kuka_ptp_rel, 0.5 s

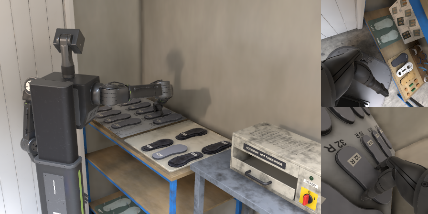R joints 86 45 -110 65 121 -34 -54, 643 -283 862, 14 -10 -99, 60 80 0, 51, tips 13 -5 105, 13 81 106, 5 37 62, -8 33 55, -18 33 50. L joints -21 3 -25 55 64 -13 30, 155 11 470, -3 -88 -48, -53 -39 75, 81, tips 13 10 103, 18 -89 104, 3 -90 105, -10 -90 102, -24 -88 86. Torso joints 714. Base. Camera -1580 -991 1804, 89 28 -36, 30 -95 0

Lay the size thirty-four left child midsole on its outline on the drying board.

R: PTP_REL {A1 0.89, A2 0.59, A3 -0.45, A4 1.28, A5 -0.63, A6 -0.04, A7 1.07}
